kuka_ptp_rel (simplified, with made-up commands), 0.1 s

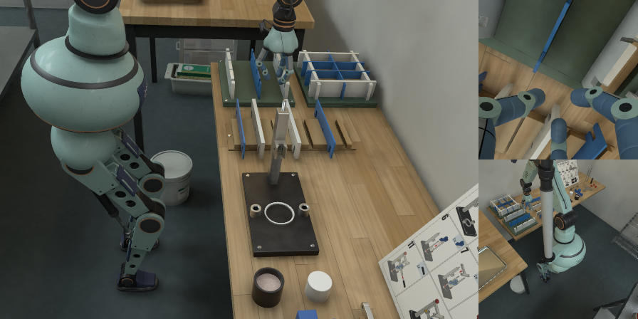R joints 5 29 109 1 35 -2, 451 -37 885, -1 0 -100, 100 -5 -1, 32, tips 0 -24 146, 20 12 147, -20 13 146. Torso joints 280. Base. Camera 156 -1203 1556, 14 76 -64, 99 -12 7

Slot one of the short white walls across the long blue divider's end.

PTP_REL {A1 2.68, A2 -0.74, A3 1.53, A4 0.73, A5 -1.30, A6 -3.78}
